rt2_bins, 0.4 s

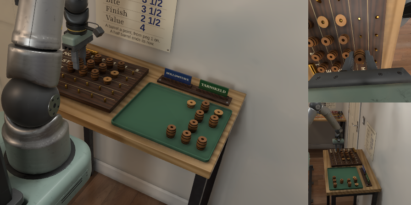R 426 174 958, 0 0 -100, -100 -4 0, 28. Base. Camera -352 -443 1526, 75 31 -59, 44 -89 9

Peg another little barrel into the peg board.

0 122 176 120 128 128 128 255 128 128 128
